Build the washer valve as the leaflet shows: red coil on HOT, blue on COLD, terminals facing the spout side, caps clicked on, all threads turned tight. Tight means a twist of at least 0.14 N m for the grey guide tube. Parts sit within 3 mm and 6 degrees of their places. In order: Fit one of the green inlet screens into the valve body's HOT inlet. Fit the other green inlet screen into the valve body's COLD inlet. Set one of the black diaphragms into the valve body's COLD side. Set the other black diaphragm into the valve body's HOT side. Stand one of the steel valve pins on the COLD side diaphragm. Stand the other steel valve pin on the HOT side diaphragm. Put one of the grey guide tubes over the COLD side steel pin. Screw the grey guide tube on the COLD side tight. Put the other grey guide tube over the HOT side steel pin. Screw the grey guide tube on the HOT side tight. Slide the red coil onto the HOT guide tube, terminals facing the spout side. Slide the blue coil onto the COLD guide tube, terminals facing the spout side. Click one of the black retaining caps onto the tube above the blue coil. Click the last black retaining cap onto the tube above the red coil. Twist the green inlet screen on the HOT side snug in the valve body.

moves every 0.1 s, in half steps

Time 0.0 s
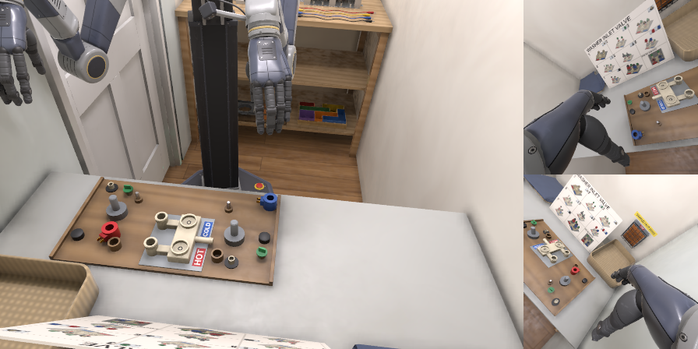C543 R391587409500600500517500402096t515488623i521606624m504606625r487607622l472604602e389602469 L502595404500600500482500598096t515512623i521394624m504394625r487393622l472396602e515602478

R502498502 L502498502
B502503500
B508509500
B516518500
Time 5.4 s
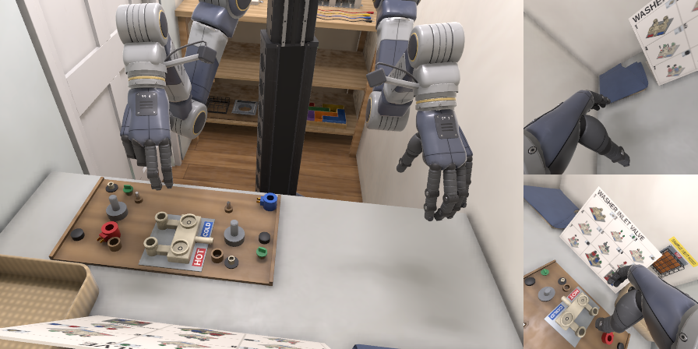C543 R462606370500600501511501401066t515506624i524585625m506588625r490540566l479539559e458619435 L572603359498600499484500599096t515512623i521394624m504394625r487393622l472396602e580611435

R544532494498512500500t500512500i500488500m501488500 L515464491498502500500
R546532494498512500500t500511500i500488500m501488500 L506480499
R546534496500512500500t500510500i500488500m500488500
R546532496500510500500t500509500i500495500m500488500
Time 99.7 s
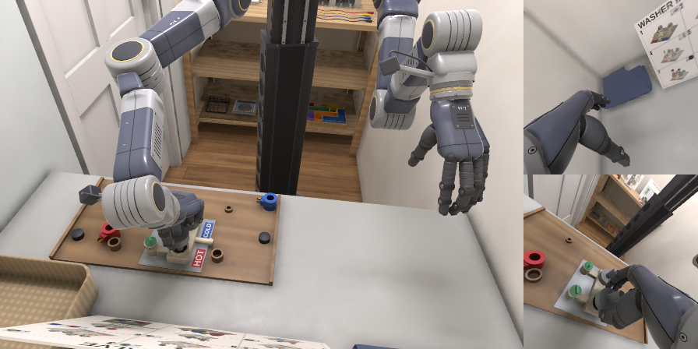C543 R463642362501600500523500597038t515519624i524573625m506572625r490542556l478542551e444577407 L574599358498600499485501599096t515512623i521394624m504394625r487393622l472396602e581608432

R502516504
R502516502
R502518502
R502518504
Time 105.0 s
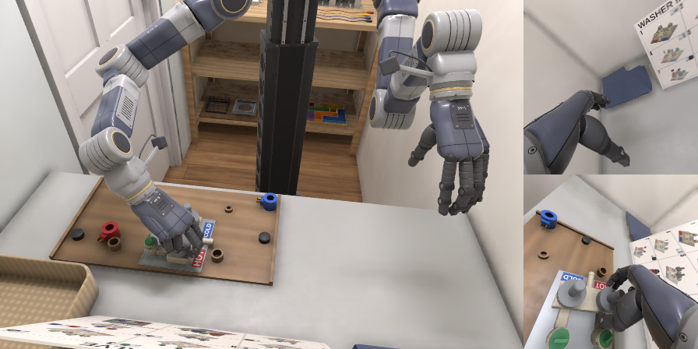C543 R463650362499600501593501464055t516511624i524581625m506582625r490541566l478539559e422596446 L574599358498600498485501599096t515512623i521394624m504394625r487393622l472396602e581608432

R502498502498396500500e526460401
R502498502500396500500
R502498502500396500500
R502498502498396500500e562458402
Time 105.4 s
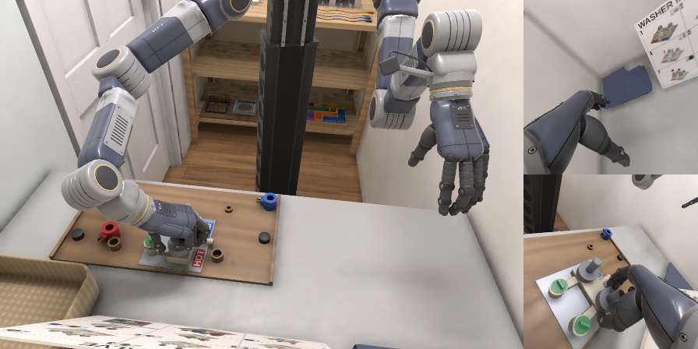C543 R463649362500600500591500541055t516511624i524581625m506582625r490541566l478539559e430588425 L574599358498600498485501599096t515512623i521394624m504394625r487393622l472396602e581608432

R500500502498396500500
R500498504498396502500
R500498504500406502500
R500500504500426502500e549478460
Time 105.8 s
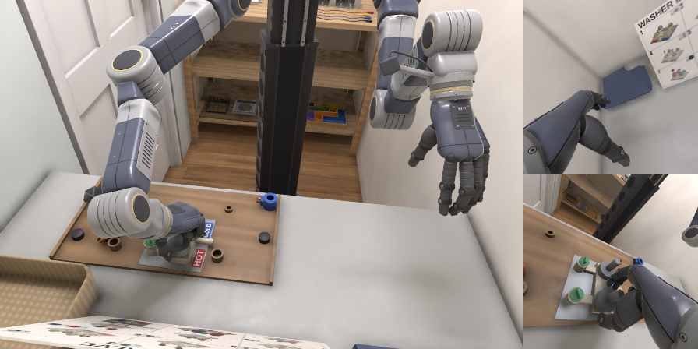C543 R463649362501600500541500591055t516511624i524581625m506582625r490541566l478539559e443581410 L575599358498600499485501599096t515512623i521394624m504394625r487393622l472396602e581608432

R500500504500448502500
R500498504500470502500
R500498502500486502500
hold
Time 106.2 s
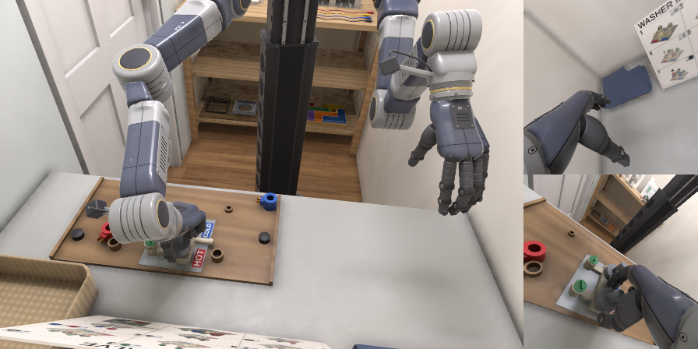C543 R463649362500600500522500598055t516511624i524581625m506582625r490541566l478539559e447579406 L574599358498600498485501599096t515512623i521394624m504394625r487393622l472396602e581608432

hold
R500498504t499503500i500497500m500498500
R500498504498502500500t499506500i500495500m500495500
Rt500505500i500495500
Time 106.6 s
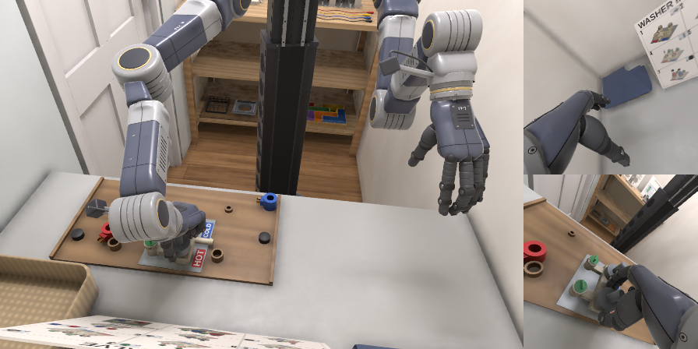C543 R463649362500600500523501597050t515514624i524579625m506580625r490541566l478539559e447579407 L574599358498600499485501599096t515512623i521394624m504394625r487393622l472396602e581608432

R500498502t500504500i500495500m500495500
R500498502500502500500t500504500i500495500m500495500
R500498502500504500500i500495500m500495500
R502498504500516500500t500499500i499500500m500500501
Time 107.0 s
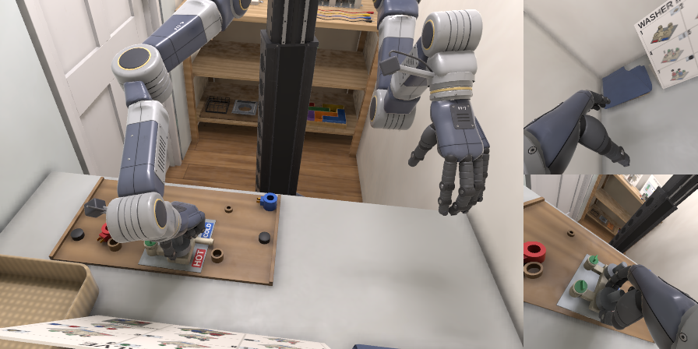C543 R463649362500600499526501597041t515518624i524574626m506575626r490541566l478539559e447579407 L574599358498600499485501599096t515512623i521394624m504394625r487393622l472396602e581608432

R502498504500536500500t501504499i499498499m500498499
R500498502500566500500t501510498i499496499m500496498r500500497l501500498
R500498502500592500500t501514498i499493499m500493498e449520542
R500498502500604500500r500500497l501500497
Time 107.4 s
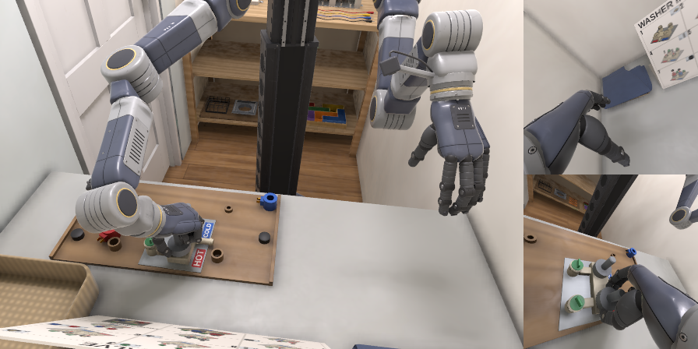C543 R463650362499600500565501576039t515520624i524574625m507574625r490541564l479539558e440583413 L574599358498600499485501599096t515512623i521394624m504394625r487393622l472396602e581608432

R500498502500606500500t501513498i499492499m500492498r500500497e432532578
R502496502500606500500l500500498
R502496502500606500500r500500497l500500498
R500498502498606500500m499492498l500500498e457540602
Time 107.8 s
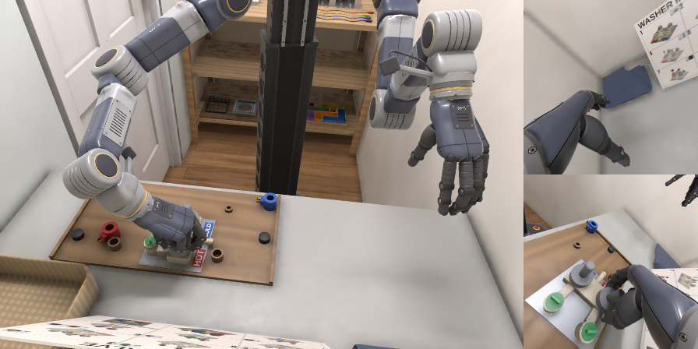C543 R463650362499600501600501507039t515520624i524574625m507574625r490540561l479540555e426591431 L574599358498600499485501599096t515512623i521394624m504394625r487393622l472396602e581608432

R500496502498606500500r500501497l500501498
R500496502500604498500
R500498502500602498500r500501498l500501498
R500496502500598500500e509542563
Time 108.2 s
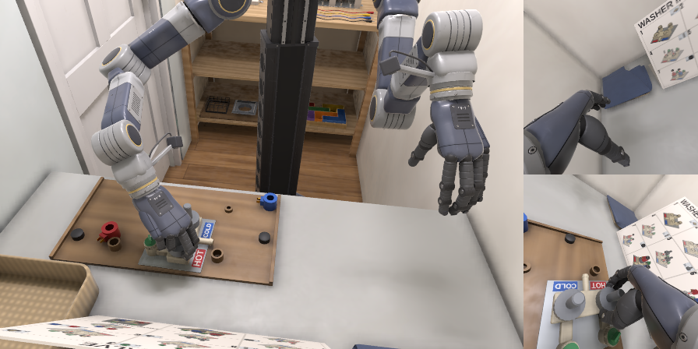C543 R463650362499600501575501434039t515520624i524574625m506574625r490541558l478541553e422599451 L574599358498600499485501599096t515512623i521394624m504394625r487393622l472396602e581608432

R502496502500594500500m500493498r500501498l500501498
R502498502500592500500
R502496502500592500500
R500496502500598502500
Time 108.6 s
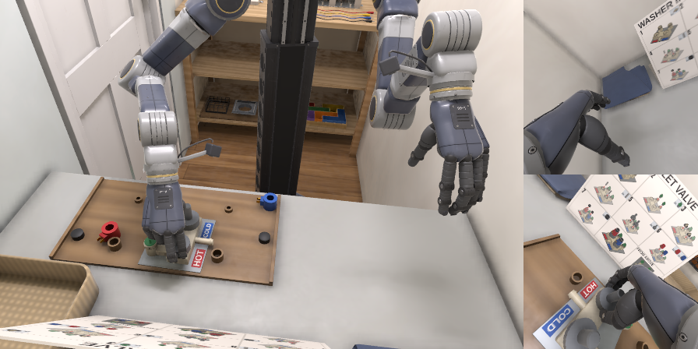C543 R463650362500600501507501400039t514520624i524573625m506574625r490542556l478542551e428609459 L574599358498600499485501599096t515512623i521394624m504394625r487393622l472396602e581608432

R500498502500604502500
R500498502502606502500
R500498502502606500500e556522433
R500498504502594502500
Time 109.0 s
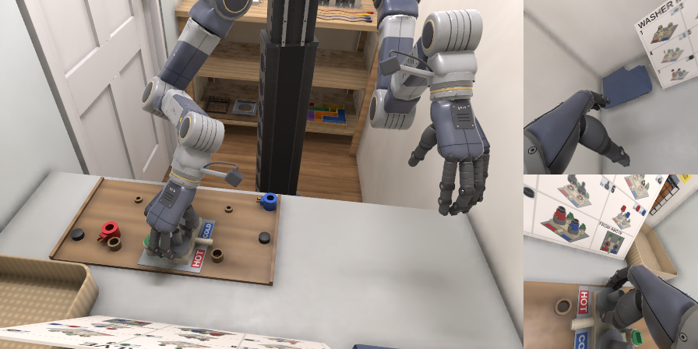C543 R463650362501600500435501424039t514519624i524573625m506574625r490542556l478542551e441618451 L574599358498600499485501599096t515512623i521394624m504394625r487393622l472396602e581608432

R500498504502574502500
R502498504502546502500
R502498504500520502500
hold
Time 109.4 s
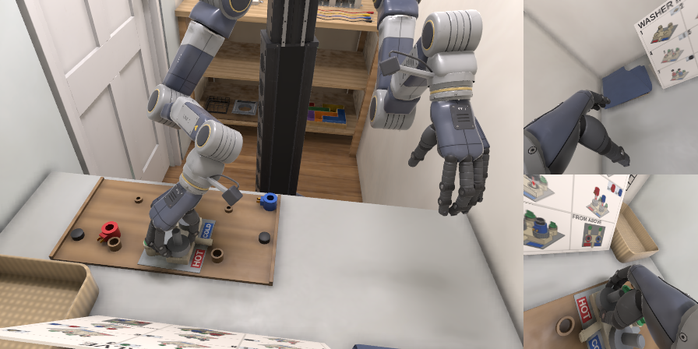C543 R462650362500600500416500446039t514519624i524573625m506574625r490542556l478542551e447618443 L574599358498600499485501599096t515512623i521394624m504394625r487393622l472396602e581608432

hold
Rm500494499r499501500
R502498504502498500500t501506499i500497499m500497499r500501500
Rt500499500i500501500m500500499r500499500
R502498504500498500500t500498500i500501500m500501500r500499500
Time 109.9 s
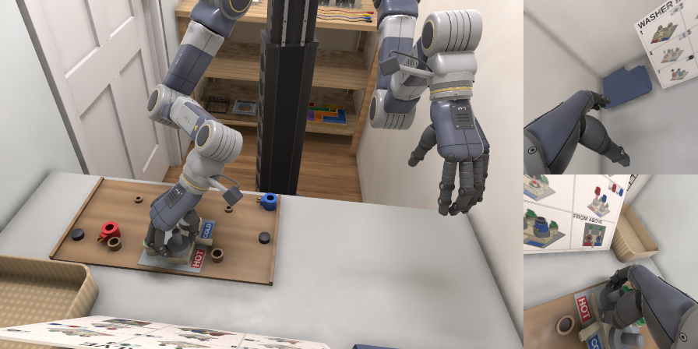C543 R463650362500600501416501445040t515519624i524574625m506575625r490542556l478542551e447618443 L574599358498600499485501599096t515512623i521394624m504394625r487393622l472396602e581608432

R502498502500494500500t500497500i500502500m500502500
R502498502500476500500t500496500i500503500m500504500e485498515
R502498502500452500500t500494500i500507500m500507500r500500502l500499502
R500496502500426500500r500499503l500499503e464496553
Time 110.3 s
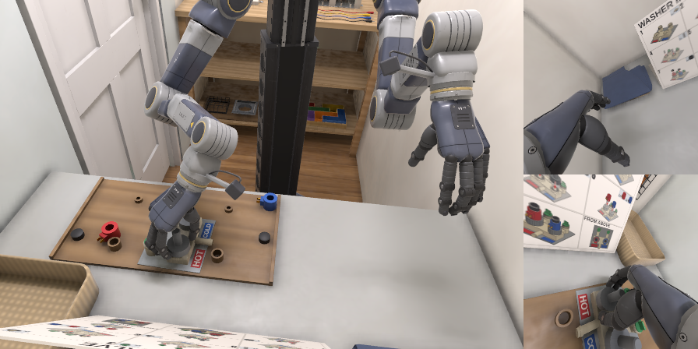C543 R463650362500600501428501431049t515514624i524578625m506579625r490542557l478541551e444618447 L575599358498600499485501599096t515512623i521394624m504394625r487393622l472396602e581608432

R500498502498406500500m500503500r500499507l501498506
R500498502498398500500i500501500r500499506l500500504e444474555
R502496502498398500500l500500502
R500496502498400498500r500500502l500500502
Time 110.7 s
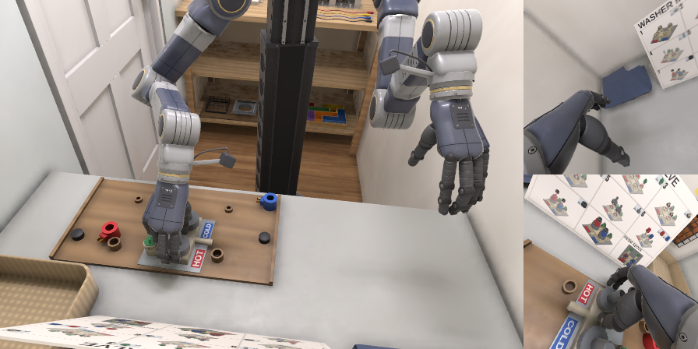C543 R463650362499600501493501400055t515512624i524582625m506582625r490540563l478540556e433613458 L574598358498600498485501599096t515512623i521394624m504394625r487393622l472396602e581608432

R500498502500402498500r500500502
R500498502500404498500r500500502
R502496500498406498500l500500501
R500496500498404498500
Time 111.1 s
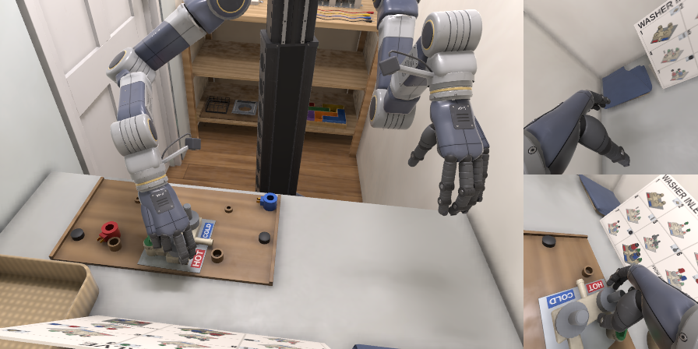C543 R463650362499600501554502416055t515511624i524582625m506582625r490540565l478540558e423601455 L574599358498600499485501599096t515512623i521394624m504394625r487393622l472396602e581608432

R502496502500400500500l501500501
R502496502500398500500
R502498502498396498500e520462404
R502498502498396498500l500499501
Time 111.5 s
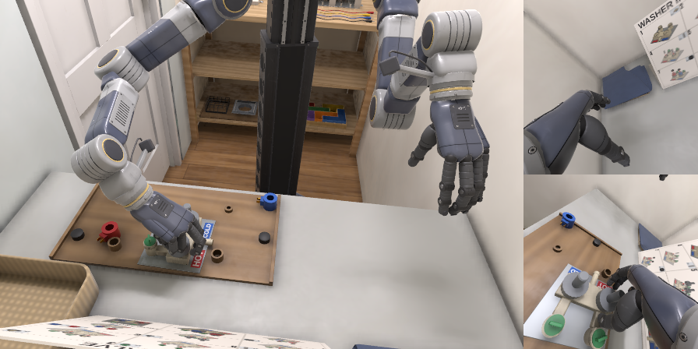C543 R463650362499600500597501475055t515511624i524582625m506582625r490540566l479540559e424594438 L574599358498600498485501599096t515512623i521394624m504394625r487393622l472396602e581608432

R502498502500398500500
R502498502500398500500e556454399
R502498502498396500500
R502498502498396502500
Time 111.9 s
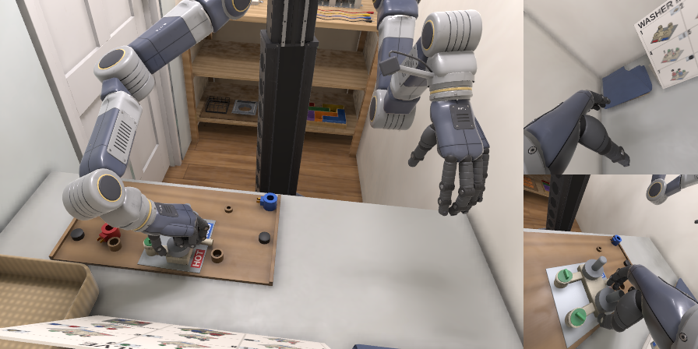C543 R463650362500600499581500558055t515511624i524582625m506582625r490540566l479539560e435585418 L574599358498600499485501599096t515512623i521394624m504394625r487393622l472396602e581608432

R502500504500398502500
R500500504500414502500e558474451
R498500504500436502500
R498498504498462502500
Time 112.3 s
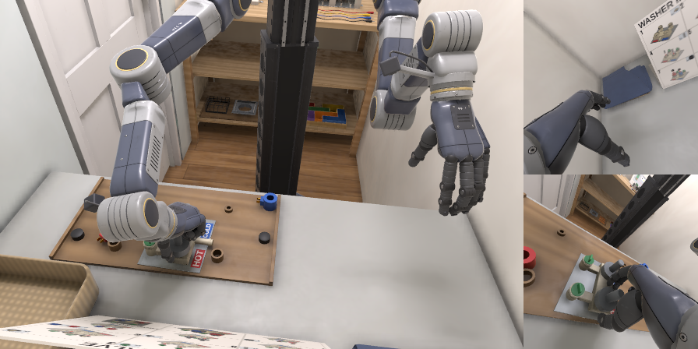C543 R463650362500600500531500595055t515511624i524582625m506582625r490540566l479539560e446580407 L575599358498600499485501599096t515512623i521394624m504394625r487393622l472396602e581608432

R500498504500480500500
R500498502500492500500
hold
hold
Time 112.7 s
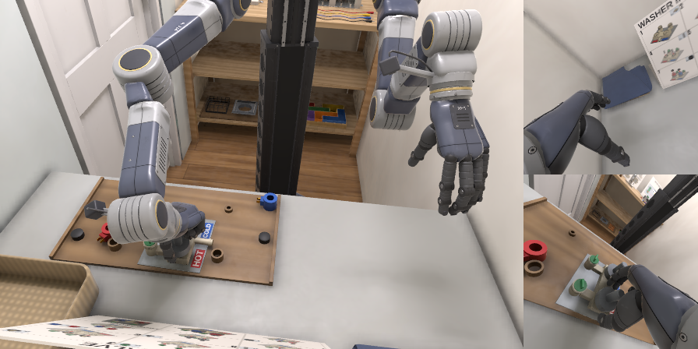C543 R463650362501600500522500597055t515511624i524582625m506582625r490540566l479539560e447580406 L574599358498600499485501599096t515512623i521394624m504394625r487393622l472396602e581608432

hold
Rt500505500i500495500m501495500
R500498504
Rt500505500i500495500m500495500
R500500502500502500500t500504500i500495500m500495500
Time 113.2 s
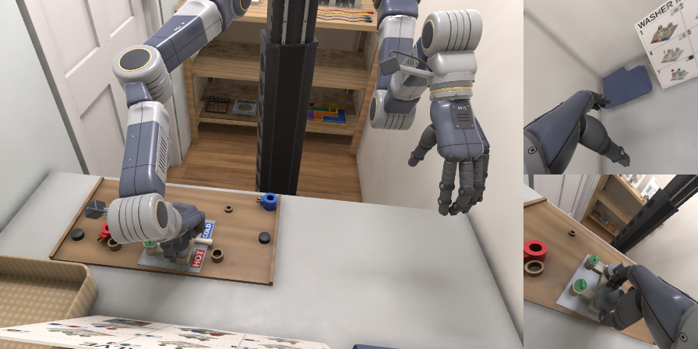C543 R463650362500600500523500597046t515516624i524577625m507577625r490540566l479539560e447580406 L574599358498600499485501599096t515512623i521394624m504394625r487393622l472396602e581608432

Rt500504500i500495500m500495500
R502498504500504500500i500495500m500495500
R502496504500516502500t501500500i500499500m500499500
R500498502500536500500t501506499i499497499m500498499r500500499l500500499
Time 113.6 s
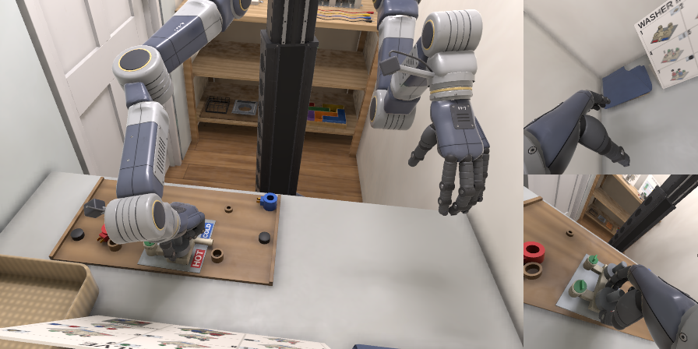C543 R463650362500600500528500596041t514517624i524574626m507574626r490540566l479539560e447580407 L574599358498600499485501599096t515512623i521394624m504394625r487393622l472396602e581608432

R500498502498566500500t501512498i499495499m500496498r500500497l501500497
R500498504498592500500t501515498i499493499m500494498e444520545
R500498504500604500500t501513498r500500497l501501497
R500496504500606500500t502514498i499491499m499493499r500500497l501500497
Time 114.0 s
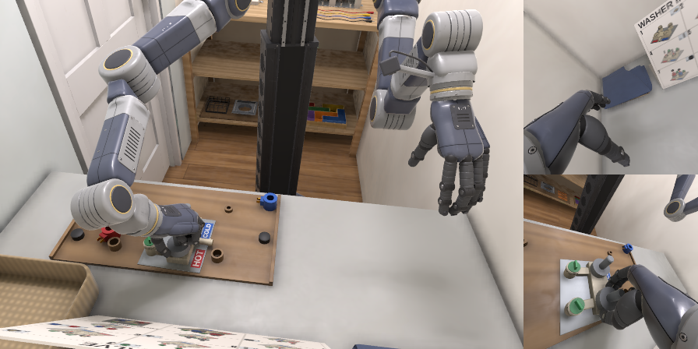C543 R462650362499600499572501569039t514519624i524574625m507573625r490540563l479539557e436585416 L574599358498600499485501599096t515512623i521394624m504394625r487393622l472396602e581608432

R502496502500606500500r500500497l500500498e439540588
R502496502500606498500r500500497l500500498
R500496502500606498500e456540600
R500496502500606500500r500501497l500501498
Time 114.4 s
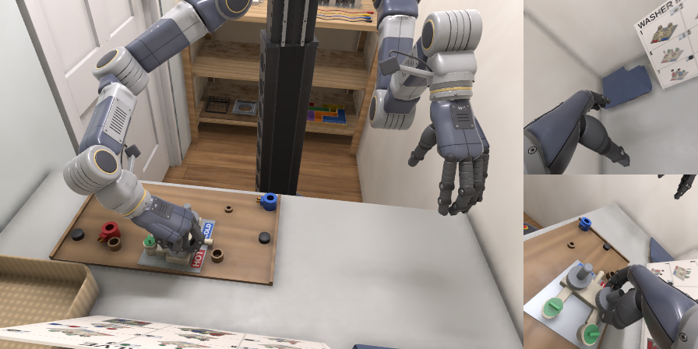C543 R462650362499600501599501487039t514519624i524573626m506573625r491540559l479539554e424594437 L574599358498600499485501599096t515512623i521394624m504394625r487393622l472396602e581608432

R502496504500604500500
R502498504498602500500
R502496502498598500500r499501499l500501499e514546567
R502496502500594500500
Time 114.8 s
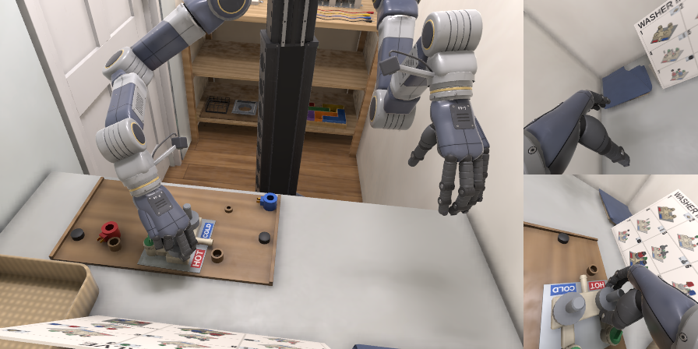C543 R462650362500600501563501422039t514519624i524573626m506573625r490541557l479540552e423603455 L574598358498600499485501599096t515512623i521394624m504394625r487393622l472396602e581608432

R502498502500592500500
R502498502500594502500r500501499l500501499
R502496502500598502500
R502498502502602502500
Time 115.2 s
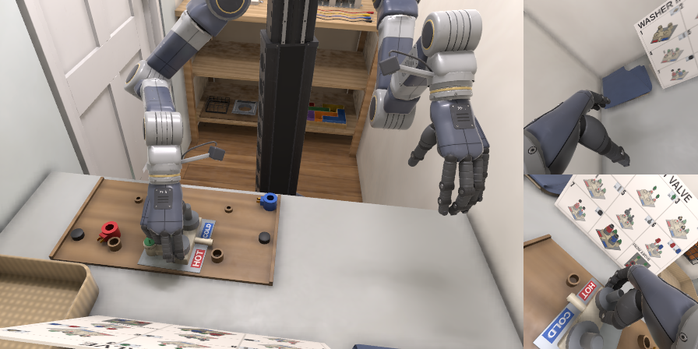C543 R462650362501600501496501400039t515519624i524573626m506572625r490542556l478542551e433613459 L574599358498600499485501599096t515512623i521394624m504394625r487393622l472396602e581608432

R502498502502604502500
R502498502502606502500e557520435
R502498502500594502500
R502498504500574504500
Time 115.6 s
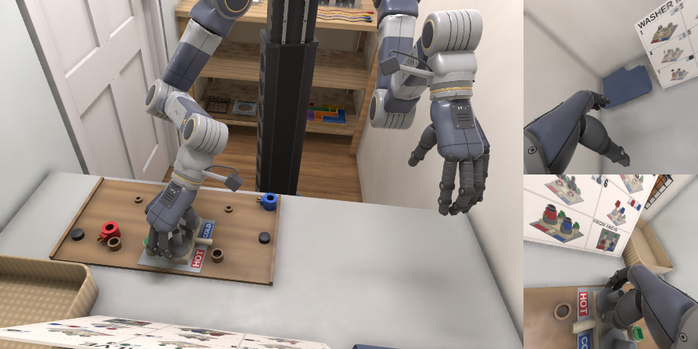C543 R462650362501600500429501430039t514518624i524572626m506572625r490542556l478542551e445619449 L574599358498600499485501599096t515512623i521394624m504394625r487393622l472396602e581608432

R502498504502546502500
R502498502502518502500
hold
hold
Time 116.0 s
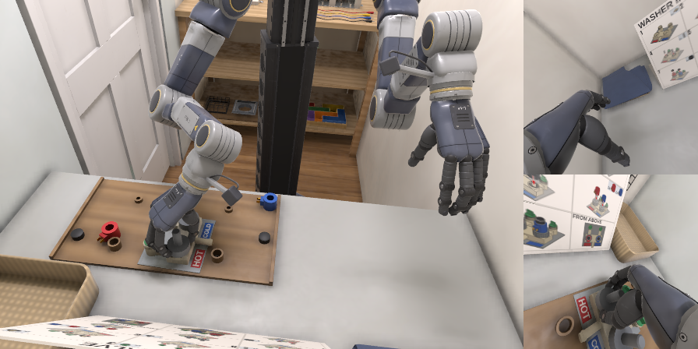C543 R462650362500600500416500446039t514518624i524572626m506572625r490542556l478542551e448619444 L574599358498600498485501599096t515512623i521394624m504394625r487393622l472396602e581608432

Ri499494498m501495498r500501500
Rt501507499i499497499m500497499
Rt500499500i500500501m499500500r500499500
Rt500498500i500501500m499501500r500499500
R502498502500494500500t500497500i500502500m500503500
R502498502500474500500t500497500i500504500m500504500e483498515
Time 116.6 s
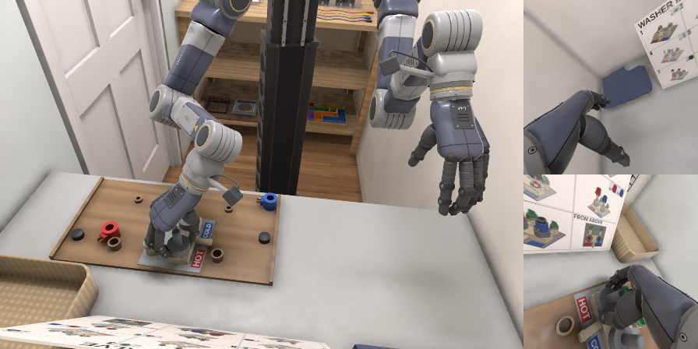C543 R462650362500600500417500444043t514516625i524574626m505574625r490542556l478542551e448619444 L574599358498600499485501599096t515512623i521394624m504394625r487393622l472396602e581608432

R502498502500452500500t501494500i500509500m501508500r500499502l500499502
R500498502500426500500t501496500i500507500r500499504l500499503
R500498504500406500500l501498506e457490560
R500496502498400500500r500499506l500499504
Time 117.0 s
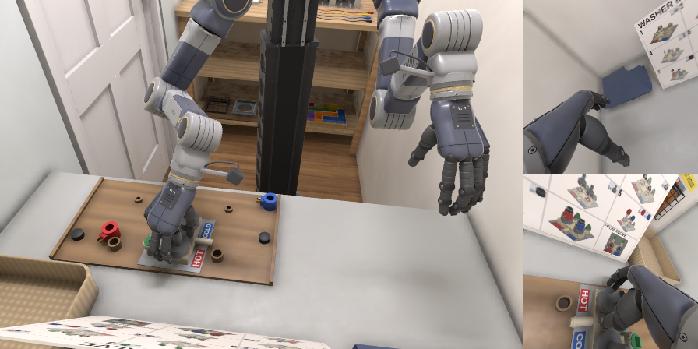C543 R463650362500600501456501410055t515511625i524582626m506582625r490541560l478540554e441618454 L574599358498600499485501599096t515512623i521394624m504394625r487393622l472396602e581608432

R502496502498398498500l500500503e437460536
R502498502500400498500i500499500r500500504l500500502
R500498502500402500500t500501500r500500502
R500498502498404498500r500500502
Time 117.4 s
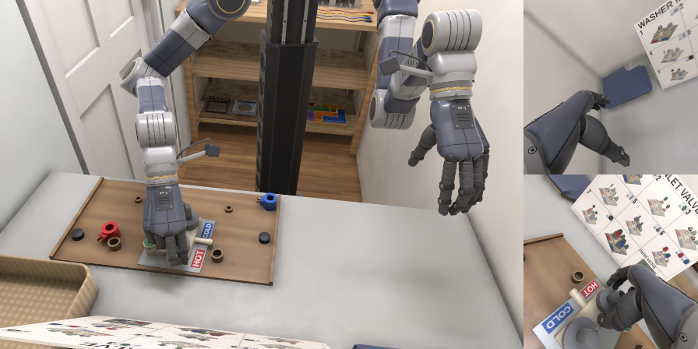C543 R463650362499600502529502404055t515511624i524582626m506582625r490540565l478540558e427608458 L574599358498600499485501599096t515512623i521394624m504394625r487393622l472396602e581608432

R500498502498406498500l501500501
R500496500498404498500
R502496502500400498500
R502496502500396500500l500499501
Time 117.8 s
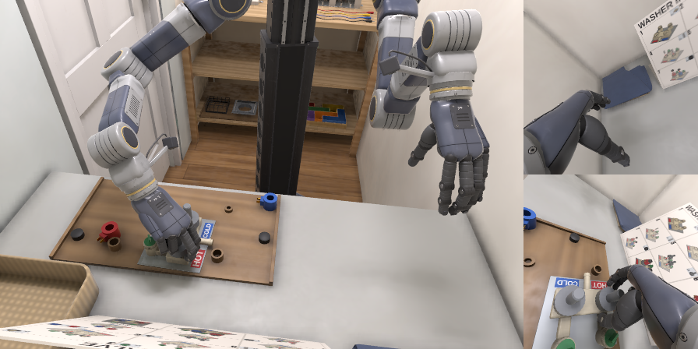C543 R462650362499600501585501448055t515512625i524582626m506582625r490540566l479540559e423599448 L574598358498600498485501599096t515512623i521394624m504394625r487393622l472396602e581608432

R502498502500396500500
R502498502500396498500e531454397
R502498502498398500500
R502498502498398500500
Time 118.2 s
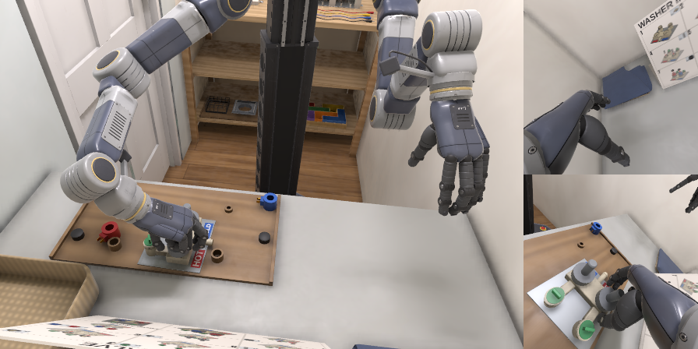C543 R462650362500600500599500514055t515512625i524582626m506582625r490540566l479539560e429590427 L574599358498600499485501599096t515512623i521394624m504394625r487393622l472396602e581608432

R502500504500396500500e566456406
R502500504500396502500
R500498502498400502500
R500498504498416502500
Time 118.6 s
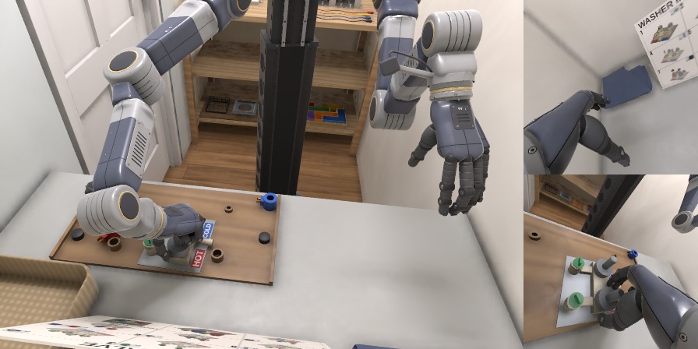C543 R463650362501600499554500584055t515512625i524582626m506582625r490540566l479539560e443582410 L574599358498600499485501599096t515512623i521394624m504394625r487393622l472396602e581608432

R500498504500436502500
R500498504500460502500e526486480
R500500502500480502500
R500500502500492500500
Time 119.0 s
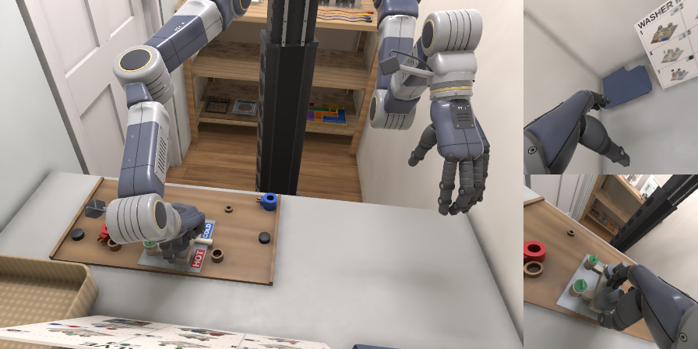C543 R463650362500600500523500597055t515512625i524582626m506582625r490540566l479539560e448580406 L574598358498600498485501599096t515512623i521394624m504394625r487393622l472396602e581608432

hold
hold
Rt500505500i500495500m500495500
hold
Rt500505500i500494500m500495500
